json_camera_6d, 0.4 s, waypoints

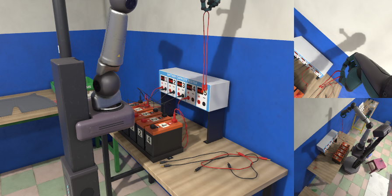R 273 -386 1078, 1 93 38, 75 -26 61, 0, tips 18 38 107, 20 50 109, 7 46 62, -10 43 56, -22 42 51. Base. Camera 1502, -2 -95 -32
{"arm": {"position": [0.273, -0.386, 1.078], "rotation": [-0.660, -0.275, 0.700, 0.751, -0.257, 0.608], "gripper": 0.000, "thumb": [0.018, 0.038, 0.107], "index": [0.020, 0.050, 0.109], "middle": [0.007, 0.046, 0.062], "ring": [-0.010, 0.043, 0.056], "little": [-0.022, 0.042, 0.051]}, "base": [0.000, 0.000, 0.000]}

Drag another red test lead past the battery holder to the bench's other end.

{"arm": {"position": [0.208, -0.422, 1.174], "rotation": [-0.717, -0.262, 0.646, 0.697, -0.282, 0.659], "gripper": 0.000, "thumb": [0.018, 0.044, 0.103], "index": [0.021, 0.043, 0.104], "middle": [0.007, 0.045, 0.063], "ring": [-0.010, 0.043, 0.056], "little": [-0.021, 0.042, 0.051]}, "base": [0.000, 0.000, 0.000]}
